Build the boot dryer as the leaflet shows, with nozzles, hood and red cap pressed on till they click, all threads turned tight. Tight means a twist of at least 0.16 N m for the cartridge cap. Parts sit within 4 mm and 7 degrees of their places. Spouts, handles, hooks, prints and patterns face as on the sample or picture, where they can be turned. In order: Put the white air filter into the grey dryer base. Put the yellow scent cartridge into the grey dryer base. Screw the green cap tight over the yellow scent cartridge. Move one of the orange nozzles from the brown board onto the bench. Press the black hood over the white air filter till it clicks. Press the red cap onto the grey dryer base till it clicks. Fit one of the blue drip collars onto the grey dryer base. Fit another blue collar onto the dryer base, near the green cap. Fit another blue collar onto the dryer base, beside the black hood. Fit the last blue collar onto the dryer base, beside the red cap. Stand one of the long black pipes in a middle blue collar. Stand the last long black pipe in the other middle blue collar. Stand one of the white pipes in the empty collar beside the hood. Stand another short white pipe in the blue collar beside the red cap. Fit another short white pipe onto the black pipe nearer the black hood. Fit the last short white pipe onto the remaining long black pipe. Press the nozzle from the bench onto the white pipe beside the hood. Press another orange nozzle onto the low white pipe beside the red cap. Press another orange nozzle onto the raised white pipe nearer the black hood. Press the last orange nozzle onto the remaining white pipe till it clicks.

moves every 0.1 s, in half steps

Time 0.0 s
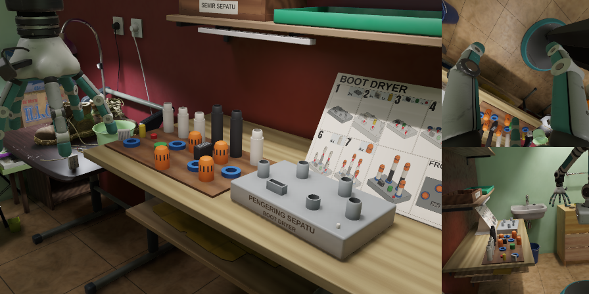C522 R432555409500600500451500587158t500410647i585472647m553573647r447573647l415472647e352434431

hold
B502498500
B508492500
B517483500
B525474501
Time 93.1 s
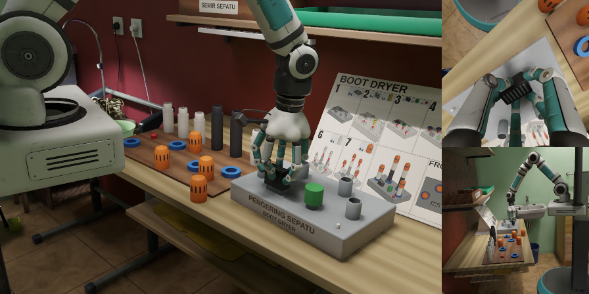C522 R532597460492600505573503569027t500481647i534490647m514519646r488518647l468490648e479455431

R500510500502498501500t500522487i467510483m482476482r517475481l533510482
R500516500t500524485i465511481m483474480r518473478l535510480
R500516500t500526483i462512478m485473479r519471475l539511476
R500518500t500529480i458512474m484470476r520468471l542512472
R500522500t500531477i455513469m483468472r521466467l545513468
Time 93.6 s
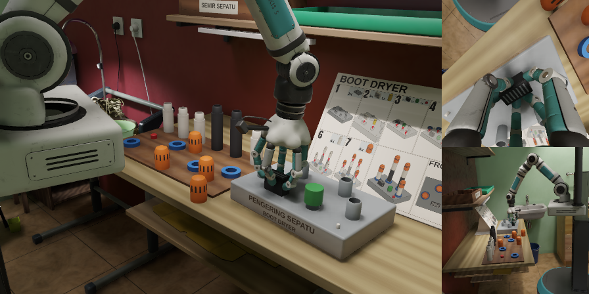C522 R533600460491599505572503569022t500481647i533490647m509517645r491516646l469490647e481457432

R500528500r520466468
R500534500m480468470r521467468l544514469
R499534502500498500500
R499534502
hold
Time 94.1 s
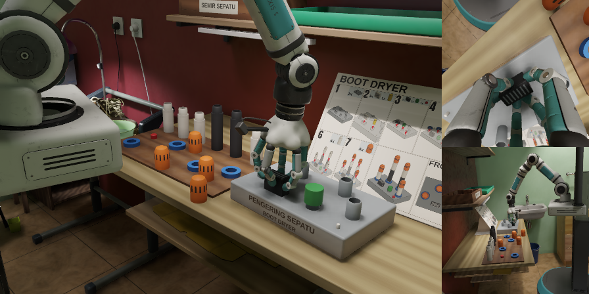C522 R533601459491600505572503570021t500482646i533491646m506517644r492516645l470491646e482458433

hold
R499524502
R499514502
R499504502
R500496500
R500494500503500500500
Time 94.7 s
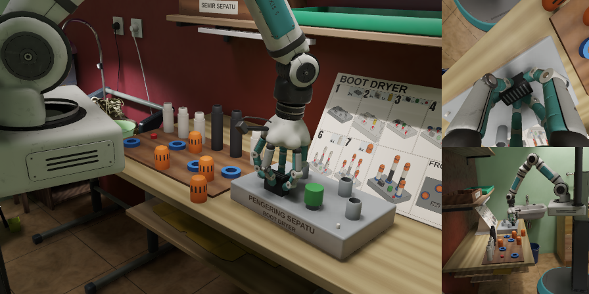C522 R532601459491599504571504570021t500482646i533491646m505518644r492517645l470491646e481457432

hold
hold
R500498503t500517491i475507489m491482488r512481487l525507489
R500500503t500499500i499500500m500499500r500499500l501500500
Ri500500501m500501500r500501500l500501500
Ri500501500m500501500l500501500
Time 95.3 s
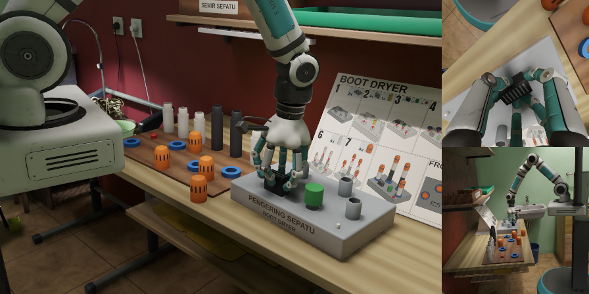C522 R533601460491599505572503570025t500479647i535490648m506519644r491518646l467490647e481457432

Rt500501499i500501499m501501499r500500499l501501499
Rt500500499i500500499r500501499l501500499
Rt500496499i504498499m504504500r497504500l497499499
R498496499t500488500i508496500m509508502r491510501l493497500
R498484499t500483500i509495500m513510503r489511502l489496500
R500470497t500485500i510496500m513510502r489511501l489496500
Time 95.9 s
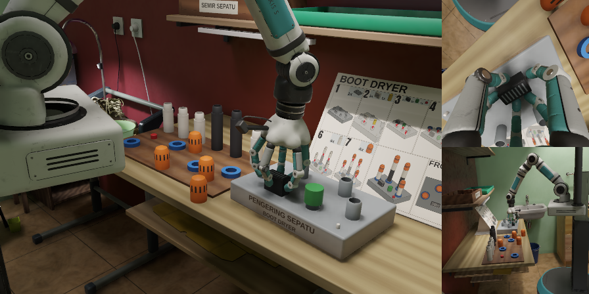C522 R533600460491599505572503570046t500467646i542487647m514526645r484526646l460488647e481457432

R500464497t500490500i508497500m510509501r492509500l492497500
R500466497i504498500m506506500r495506500l496498500
R497478498i501499500r497503500l500499500
Ri499500500m502501500l502500500
Ri498500500
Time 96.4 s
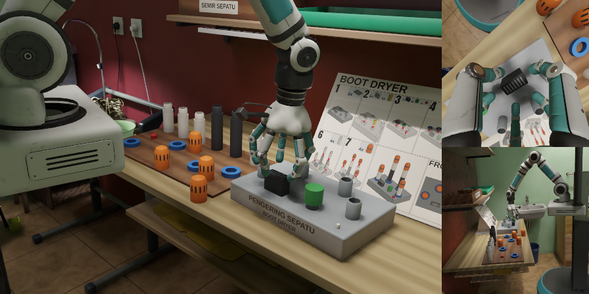C522 R532593460491599505572503570069t500457646i548485647m524534646r475535646l454485647e477453430

Ri497501500l503501500
R497498500t500501500i498501500m500499500r501499500l501501500
R490488510t500504500i496501500m497496500r503496500l504502500
R479478524500498500500t500508500i493502500m495494500r505493500l507502500
R461478548498496499500t500510500i491503500m494492500r506491500l510503500
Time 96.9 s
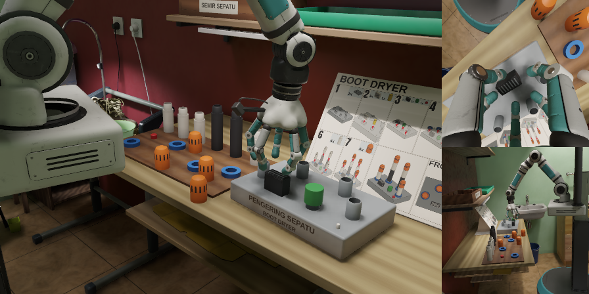C522 R530591464491599505571503570058t500463646i542486647m521530646r479530646l460487647e475452431

R446484569500494497500t500511500i490504500m494491500r506491500l511503500
R435494581500494497500t500509500i489504500m496495500r503496500l511504500
R432502584501494498500t500504500i489504500m497496500r503496500l510503500
R431506586501494498500t500503500i495502500m498497500r502497500l505502500
R432508584501496498500i495501500l504501500
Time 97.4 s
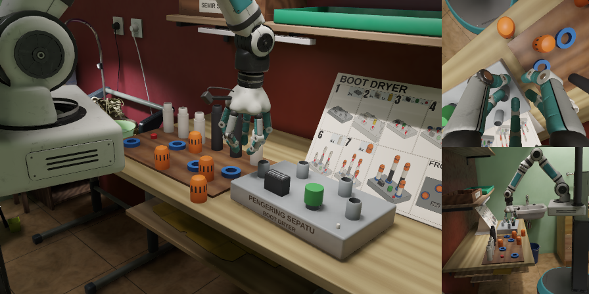C522 R514590484493600504567502574039t500473646i529491647m516523646r484523647l473491647e466450440

R432510584501496498500t500503499i495501498m497496498r503496498l505502498
R432510584500494500500t500509496i486504494m492489494r508489494l514504494
R434508585500494500500t500499500i499500500m500500501r500500501l501500500
R434508585501494498500t500497502i502499502
R432510584501494498500m504505503r496505503l494498503
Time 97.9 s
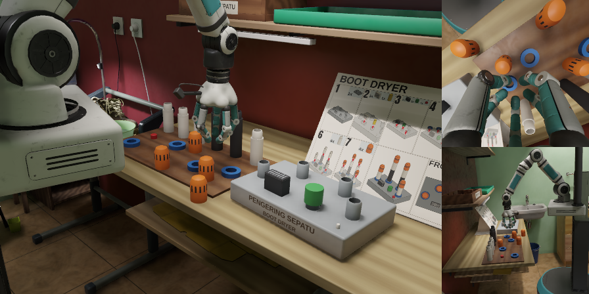C522 R496593507495600503564501577031t500475646i523492646m513519646r487519646l478493645e459453452

R432510584501494498500
R433510582501494498500i501500500
R433510582501494498500
R432508584501494498500
R432510584500494500500
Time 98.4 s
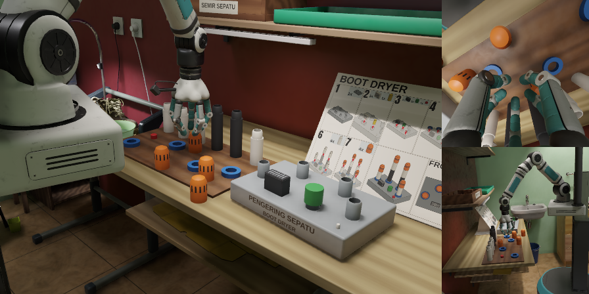C522 R476597533497600502559500581036t500474647i525492646m515521647r485521647l476492647e452459465

R432510584500494500500
R432510584500494497500
R432512584
R433514582501496498500
R435516584501494498500
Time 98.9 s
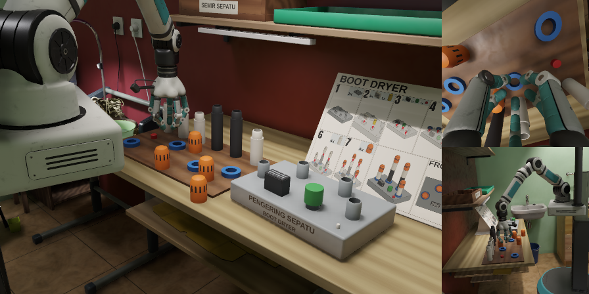C522 R458601556499600501555500583036t500474647i525492646m515521647r485521647l476492647e443470478

R436520582501494498500
R440530577500494500500
R447536570500494500500
R462538551501496498500
R476532529501498498500
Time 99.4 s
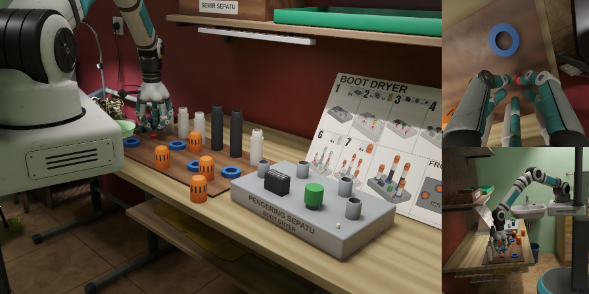C522 R445610574500600500551500586036t500474647i525492646m515521647r485521647l476492647e436487490

R489518512
hold
hold
hold
hold
R500508500
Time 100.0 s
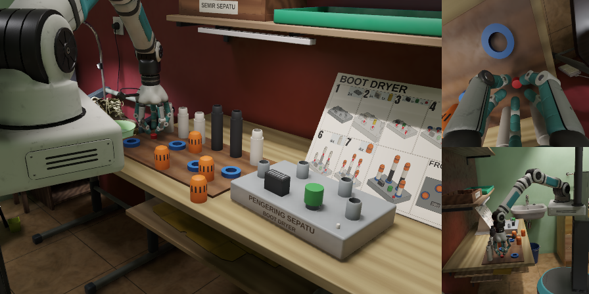C522 R444611575500600500551500586036t500474647i525492646m515521647r485521647l476492647e435490491

R500518500500498500500
R500524500
R499520502
R498512499
hold
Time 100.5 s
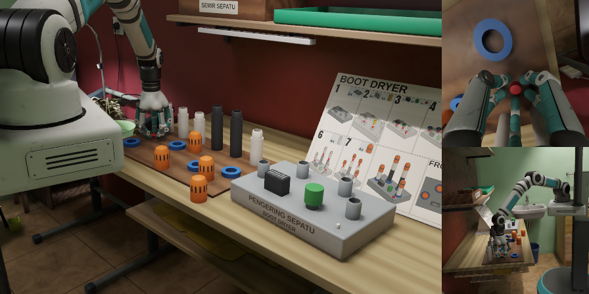C522 R444617576500600500550500586036t500474647i525492646m515521647r485521647l476492647e435494493

hold
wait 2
R500498497t500502500i499500500m499499500r501498500l502501500
R500500497t500506500i496501500m497496500r503496500l505502500
Rr503496500
Rt500506500i496502500m497496500r504495500l505502500
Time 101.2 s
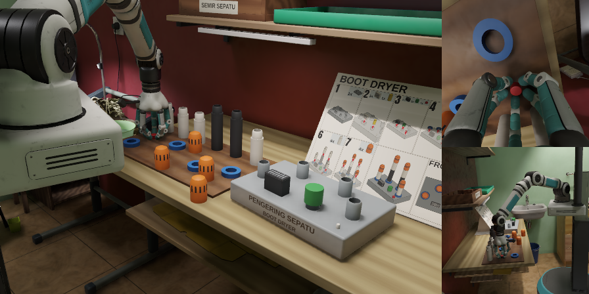C522 R444617575500600500550500586027t500479647i522493647m513518647r487517647l480494647e435494493

Rt500506500i495502500m497496500r504495500l505502500
Rt500506500m497496500r504495500l505502500
Rt500506500i495501500m497495500r504495500l506502500
Rt500500499i495502500m499499499r501499499l506502500
Rt500508495i492503495m493491494r506491494l509503495
